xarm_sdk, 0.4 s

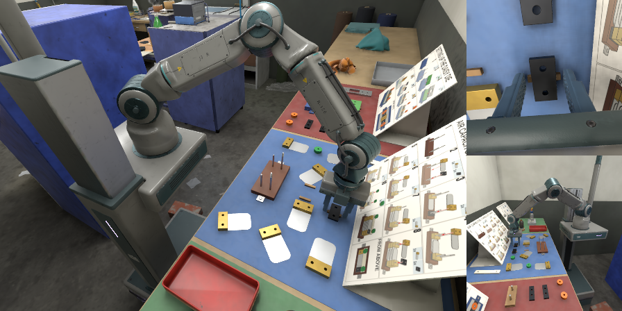R 98 -589 20, -1 -1 -100, -7 -100 1, 44. Base. Camera -372 -514 588, 67 35 -66, 42 -90 -5
arm.set_servo_cartesian([97.6, -588.5, 20.3, 179.4, 0.3, -3.9])
arm.set_gripper_position(338)
base.move(0.0, 0.0, 0.0)

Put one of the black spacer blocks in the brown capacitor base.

arm.set_servo_cartesian([97.4, -588.4, 20.3, 179.5, 0.4, -3.9])
arm.set_gripper_position(113)
